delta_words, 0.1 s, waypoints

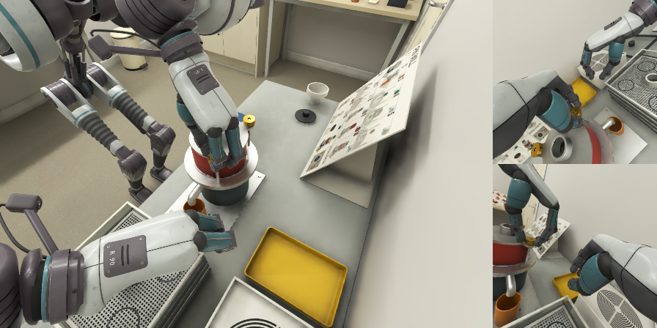R -62 360 135, 36 88 32, 89 -43 16, 15, tips 21 40 153, 30 76 154, 6 75 154. L -60 321 284, 0 100 -1, -70 1 71, 20, tips 21 -37 153, 34 -76 155, 9 -78 155. Base. Camera 540, 0 77 63, 100 -1 0

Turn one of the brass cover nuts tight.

R up 1 tipaway 0 open 1t499500499i500500500m500500500 L left 1 near 1 cw 3 close 20t504462484i497521492m499518492 B500500501
